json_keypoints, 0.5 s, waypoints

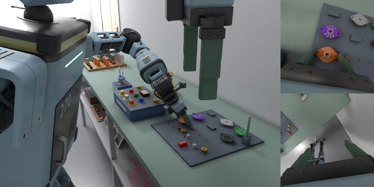R 397 -312 441, 0 0 -100, 0 -100 0, 110. L 484 319 28, 46 20 -87, 40 -91 0, 74. Base. Camera 325 -639 547, -3 93 -37, 100 2 -4
{"right": {"points": [397.5, -312.4, 561.3, 397.5, -247.4, 441.3, 397.5, -377.4, 441.4]}, "left": {"points": [429.2, 294.7, 132.3, 503.2, 275.9, 28.6, 465.3, 361.7, 28.3]}, "base": [0.0, 0.0, 0.000]}

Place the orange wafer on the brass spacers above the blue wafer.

{"left": {"points": [429.2, 294.9, 152.3, 502.3, 278.0, 48.6, 466.1, 359.9, 48.3]}, "base": [-0.1, 0.0, 0.000]}
